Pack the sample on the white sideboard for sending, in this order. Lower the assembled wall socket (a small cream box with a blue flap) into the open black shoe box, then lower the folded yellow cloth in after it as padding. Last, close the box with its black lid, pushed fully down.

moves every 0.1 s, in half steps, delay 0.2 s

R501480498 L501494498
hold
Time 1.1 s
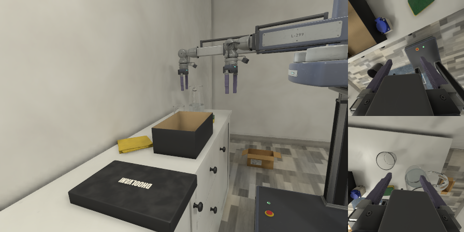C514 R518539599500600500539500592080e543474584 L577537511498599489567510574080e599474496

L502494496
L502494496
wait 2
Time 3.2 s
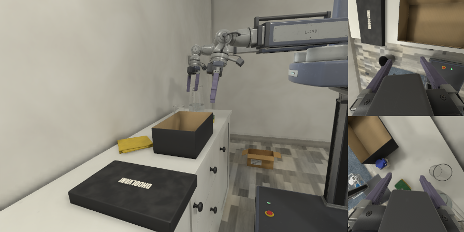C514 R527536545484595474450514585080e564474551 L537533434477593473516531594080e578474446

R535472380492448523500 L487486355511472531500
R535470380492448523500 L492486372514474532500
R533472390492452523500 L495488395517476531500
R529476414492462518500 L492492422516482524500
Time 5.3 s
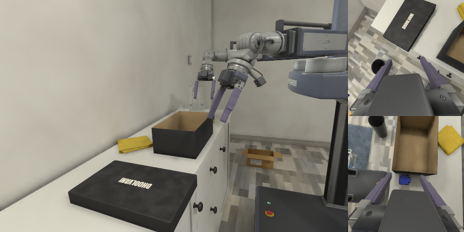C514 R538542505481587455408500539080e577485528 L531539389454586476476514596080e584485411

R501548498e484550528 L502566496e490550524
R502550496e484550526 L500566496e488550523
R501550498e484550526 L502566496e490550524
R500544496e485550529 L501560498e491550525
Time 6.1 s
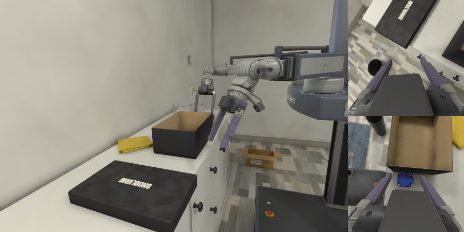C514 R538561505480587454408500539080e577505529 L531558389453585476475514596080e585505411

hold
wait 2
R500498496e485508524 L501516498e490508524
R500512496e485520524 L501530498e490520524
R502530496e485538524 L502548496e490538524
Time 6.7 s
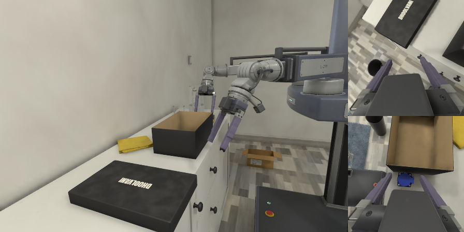C514 R538561506480586454408500539080e577506529 L531558389453585476475514596080e585506411

R501546498e483548523 L502562496e487548520
R501554498e483550519 L502572496e483550519
R499554497e481550518 L499572497e483550519
R502552496e484550521 L500570496e485550520
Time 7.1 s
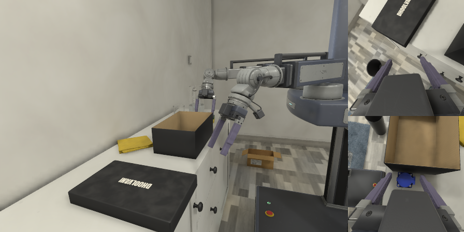C514 R538569506480587454408500539080e577515529 L531566389453585476475514596080e584515411

R501550498e485550524 L502566496e490550522
R501546498e487550525 L503562497e494550524
R501536498e489550530 L501552498e500550526
R502518496e489532530 L501534498e498532525
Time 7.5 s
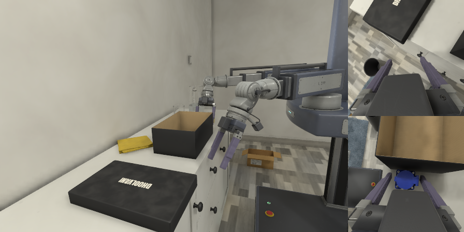C514 R538579505481587455408500539080e577525529 L531576389454586476476513596080e584525411

hold
L502506496
hold
hold
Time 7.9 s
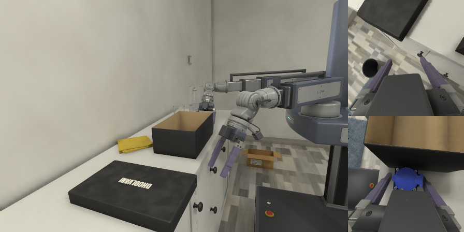C514 R538584505480586454408500539080e577529529 L531581389453585476475514596080e585529412

R499492497500500500493
hold
hold
hold
R501492498500500500493
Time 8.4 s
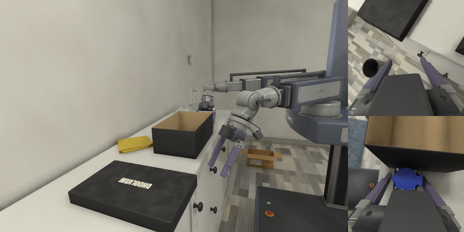C514 R538584505480586454408500539080e577529529 L531581389453585476475514596080e585529412

hold
R501492498500500500493
hold
R501492498500500500493
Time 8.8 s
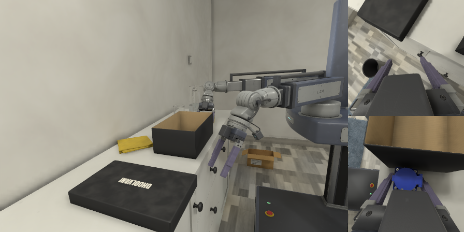C514 R538584505480586454408500539069e577529529 L531581389453585476475514596080e585529412

hold
R501492498500500500493
R501492498500500500504
hold
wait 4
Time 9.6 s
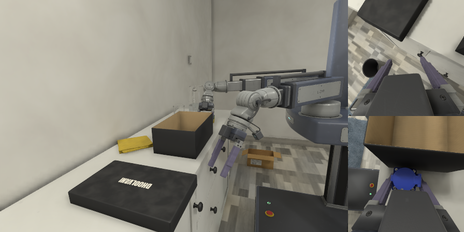C514 R538584505480586454408500539061e577529529 L531581389453585476475514596080e585529412

R501488498 L502506496
R501480498e488490523 L502498496e490490522
R502466496e488476523 L501484498e490476522
R502452496e488462523 L501468498e492462523
R501436498e489454526 L501454498e496454524
R501426498e491450531 L502444496e500450526
R501430498e489450530 L502446496e498450525
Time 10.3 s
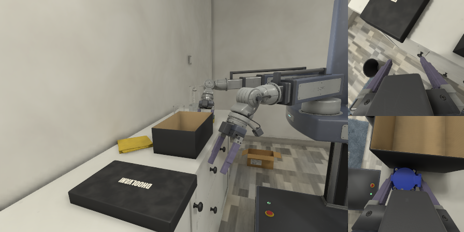C514 R538580505480586453408500539061e577525529 L531577389453585476475514596080e585525412

R502432496e489450526 L502448496e494450524
R499432497e487450525 L500450496e492450523
R499432497e486450527 L500450496e492450523
R501432498e486450527 L502450496e492450523
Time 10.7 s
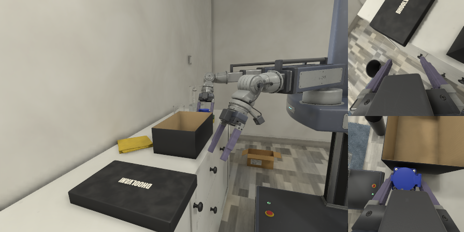C514 R538569505480586452408500539061e578515530 L531566389451584475475514596080e586515412

R502432496e487450525 L502450496e491450525
R502434496e487450525 L502452496e491450525
R499436497e485450524 L502454496e490450524
R501446498e482450521 L502462496e484450521
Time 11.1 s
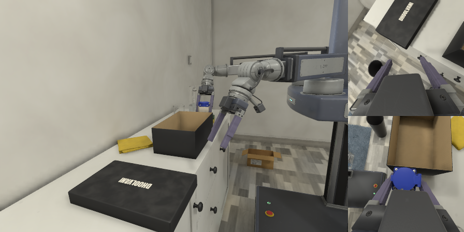C514 R538559506480585452408500539061e578505530 L531556389451584475475514596080e586505412

R502460496e482464521 L502476496e484464521
R502476496
hold
hold
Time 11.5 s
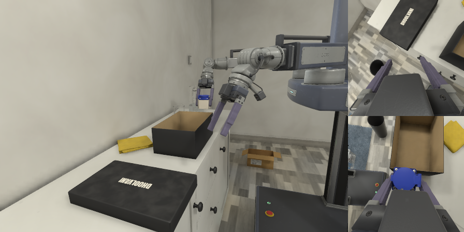C514 R538551506480586454408500539061e577495529 L531547389453585476475514596080e585495411

hold
R487490475500502500500
R474490449501506498500
R456492420501508498500
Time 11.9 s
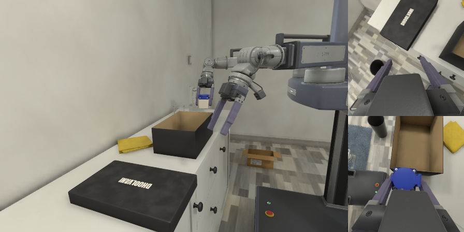C514 R538550505480586453408500539061e577495529 L531547389453585476475514596080e585495411

R448492405501510498500
R442490398500510500500
R442490398500512500500
R441490400500512500500
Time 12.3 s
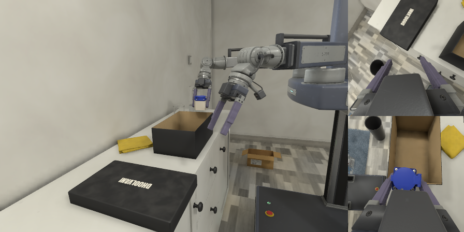C514 R531550493479587454410501543061e571495518 L531547389453585476475514596080e585495411

R440492397500514500500
R438492397502514501500
R440492397502514501500
R438494401502514501500
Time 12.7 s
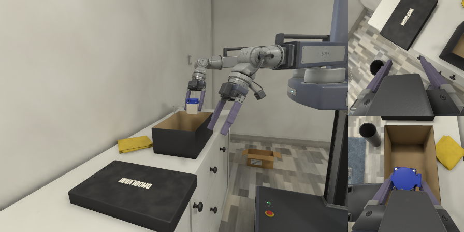C514 R519550474476586456414501550061e561495501 L531547389453585476475514596080e585495411

R439494404500514500500
R450494419500512500500
R463494440499510502500
R481494468
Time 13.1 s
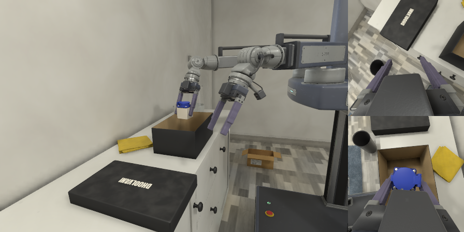C514 R507550455471587459419501558061e551495483 L531547389453585476475514596080e585495411

R493494486
hold
hold
R501498498
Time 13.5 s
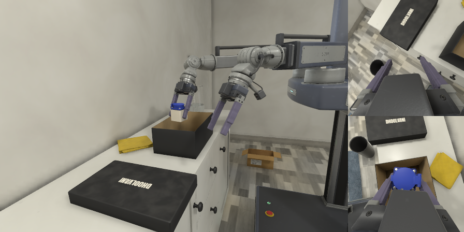C514 R502550447469586460421500562061e547495476 L531547389453585476475514596080e585495411

R501504498e486506527 L502514496e490506524
R501518498e486520527 L502528496e490520524
R502534496e486536527 L502544496e490536524
R502548496e485546524 L501558498e486546522
R502558496e482550521 L501568498e482550521
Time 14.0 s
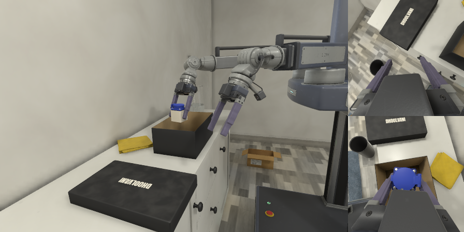C514 R502552447469586460421500562061e547499476 L531550389453585476475514596080e585499411

R501562498e480550520 L502572496e480550520
R501558498e483550523 L500568496e485550520
R501556498e485550524 L502566496e489550521
R501556498e487550525 L501566498e488550523
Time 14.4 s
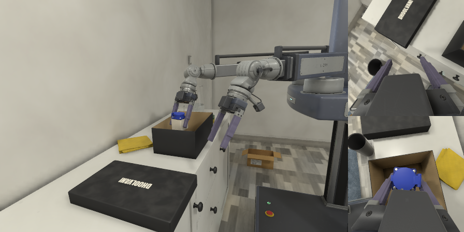C514 R502561447470587461421500562061e547506475 L531559389454585476476514596080e584506411

R501556498e487550525 L502566496e490550522
R501556498e487550525 L502566496e489550521
R501556498e487550525 L502566496e489550521
R501552498e487550525 L501562498e490550522
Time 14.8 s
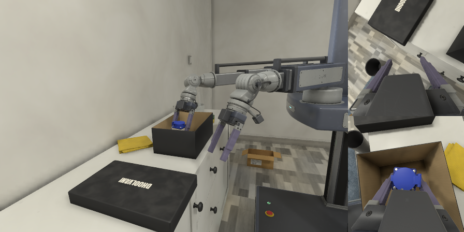C514 R502572447470587461421500562061e546519475 L531570389454586476476513596080e584519411

R501544498e492550529 L501554498e496550524
R501530498e492538529 L502540496e498538525
R501512498 L502522496
hold
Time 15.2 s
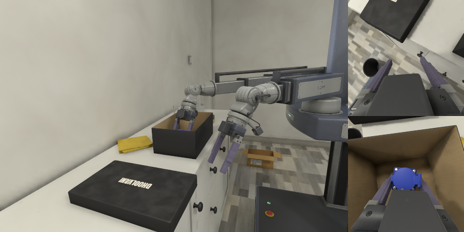C514 R502581447469587461421500562061e547526476 L531579389453585476475514596080e584526412

hold
hold
R502498496501500498515
hold
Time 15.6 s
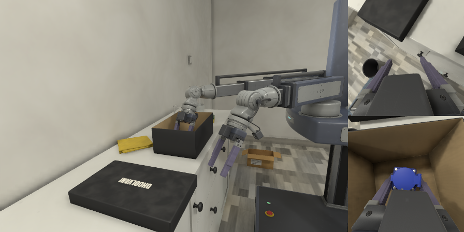C514 R502583447469586460421500562061e547528476 L531580389453585476475514596080e585528412

hold
R501498498502500501500
hold
hold
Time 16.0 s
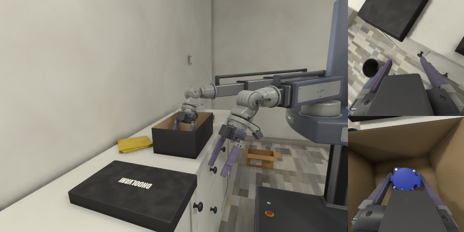C514 R502583447470587460421501562076e547528476 L531580389453585476475514596080e585528412

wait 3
R502496496
hold
hold
R500496496500500500500
hold
hold
R501492498 L501502498
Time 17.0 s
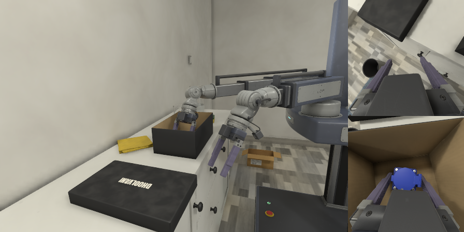C514 R502583447469587461421500562076e547528476 L531580389453585476475514596080e585528412

R501480498e489484526 L501492498e490484522
R501464498e489468526 L502476496e491468520
R501450498e492456527 L502460496e493456521
R501436498e494450530 L502446496e499450523
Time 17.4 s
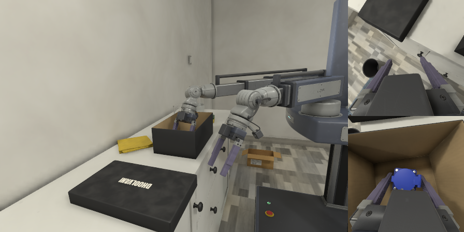C514 R502581447469586460421500562076e547526476 L531579389453585476475514596080e585526412

R501434498e495450531 L502444496e498450525
R501436498e494450530 L502446496e496450524
R501438498e490450528 L502448496e492450523
R501438498e491450526 L502450496e492450523
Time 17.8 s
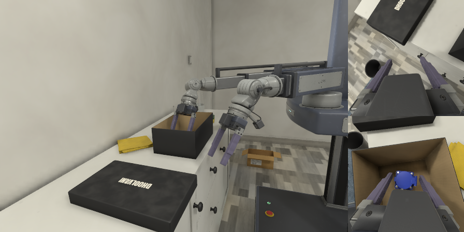C514 R502572447468586459421500562076e547518476 L531570389451584475475514596080e586518412

R501438498e491450526 L502450496e492450523
R502438496e491450526 L501450498e490450522
R502442496e489450526 L501452498e490450524
R502448496e486450522 L502460496e484450521
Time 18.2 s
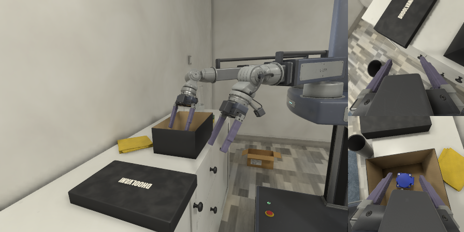C514 R502561447468585459421500562076e548506476 L531558389451584475475514596080e586506412

R501462498e484460521 L500474496e483460519
L500492496
hold
hold
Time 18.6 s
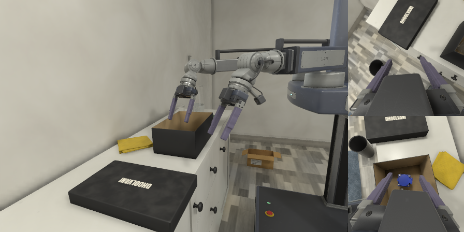C514 R502552447469586460421500562076e547498475 L531550389453585476475514596080e585498411

hold
R489496506498504499504 L475508513502512501460
R474494515496508498500 L445508531504522502460
R457492525493514497500 L411508553505536502460
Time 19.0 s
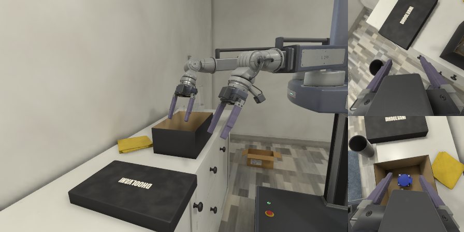C514 R502553447469586460421500562076e547498476 L531550389453585476476514596080e584498411

R450492530491516496500 L397508566508542501500
R443490536491518496500 L388506576510550502460
R439490539489518495500 L390506581511552500460
R437488540489520495500 L394506583509556500460
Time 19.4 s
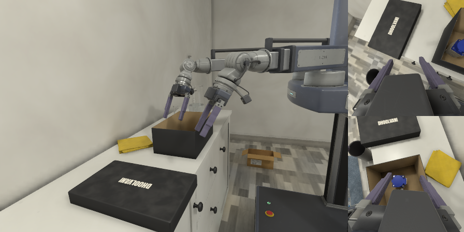C514 R494552452467585459427505568080e539498482 L514551400448585491499510599065e569498411

R433488543487520494500 L397506586507558499460
R428486545487522494500 L397504590507564499460
R422486549487522494500 L404504591507568499467
R419484550485524494500 L409502589505576498500
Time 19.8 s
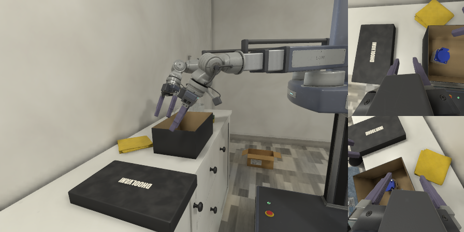C514 R483551459465583457436512576080e531498488 L496551415449585512531505595033e553498411

R416484553484524491500 L416502583505578498500
R416482553484524491500 L422502573503580497500
R418482554484522493500 L431502564503580499500
R426480549485520494500 L442502547501574498500
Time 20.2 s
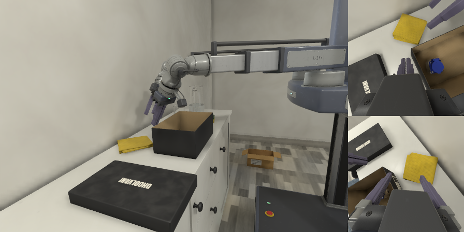C514 R465549471462580454451525584080e514498500 L476551435465585539576501565000e520498412

R436480542487518494500 L454500535500564500500
R450482530491514496500 L464500522500550500500
R465484520493510497500 L476498511502536501500
R483486510 L488498501500518500500
